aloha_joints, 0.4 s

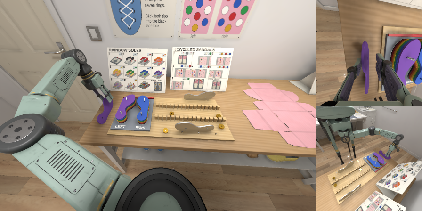R joints -74 100 84 66 68 101 4, 704 344 73, 0 -26 -97, 0 -97 26, 36. Torso joints 585. Base. Head 3 45. Camera 237 4 497, 71 4 -71, 5 -100 0
[-1.292, 1.739, 1.464, 1.157, 1.195, 1.763, 0.070, 0.30, 0.585, 0.000, 0.000, 0.000, 0.051, 0.785]

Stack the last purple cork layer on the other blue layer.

[-1.324, 1.748, 1.526, 1.268, 1.324, 1.666, 0.041, 0.53, 0.585, 0.000, 0.000, 0.000, 0.050, 0.785]
